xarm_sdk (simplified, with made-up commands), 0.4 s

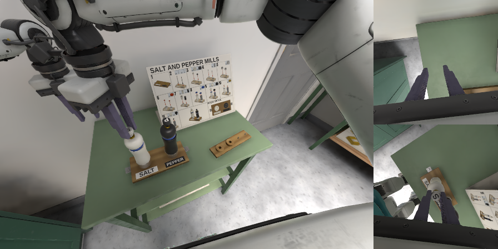R 408 96 206, 0 0 -100, 89 -45 0, 23. L 580 280 142, 0 0 -100, 21 -98 0, 40. Base. Camera 148 -17 470, 68 -14 -72, -21 -98 0
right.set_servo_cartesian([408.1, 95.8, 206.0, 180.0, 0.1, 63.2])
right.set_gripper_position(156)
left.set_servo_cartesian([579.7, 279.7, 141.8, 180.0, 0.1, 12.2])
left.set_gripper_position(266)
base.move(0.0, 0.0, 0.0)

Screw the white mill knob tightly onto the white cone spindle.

right.set_servo_cartesian([408.3, 95.7, 206.0, 179.9, 0.1, 12.9])
right.set_gripper_position(116)
left.set_servo_cartesian([579.8, 279.8, 141.4, 179.9, 0.0, 12.2])
